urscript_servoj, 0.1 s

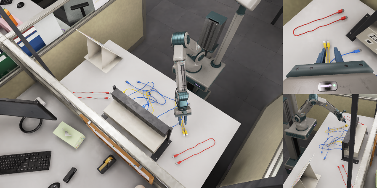R joints 16 33 43 118 -33 9 -1, 558 229 105, 36 41 -84, 75 -67 0, 28. Torso joints 498. Base. Camera 1088 348 1431, -35 -33 -88, -63 77 -4
servoj([0.2816, 0.5800, 0.7470, 2.0534, -0.5791, 0.1495, -0.0110])
rq_move(191)
set_torso([0.498])
set_base([0.000, 0.000, 0.0000])

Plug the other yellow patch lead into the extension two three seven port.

servoj([0.1868, 0.6786, 0.7169, 1.9808, -0.6174, 0.1655, -0.0449])
set_base([0.000, 0.000, 0.0003])
